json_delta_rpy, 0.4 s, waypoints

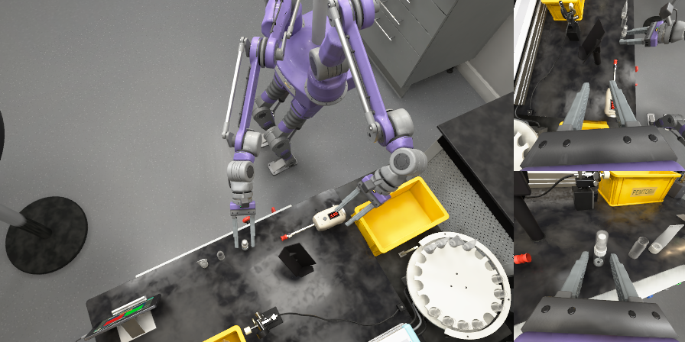R 474 604 25, 32 80 -50, 93 -37 0, 42. L 196 691 214, 61 8 -79, 14 -99 0, 38. Camera 563 846 1208, -18 -36 -92, -90 43 1

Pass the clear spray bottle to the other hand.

{"right": {"position": {"x": 1.7, "y": 4.8, "z": -4.0}, "rotation": {"roll": 0.1, "pitch": 0.2, "yaw": 0.1}, "grip": 0.38}, "left": {"position": {"x": 0.2, "y": 0.2, "z": 0.6}, "grip": 0.49}}
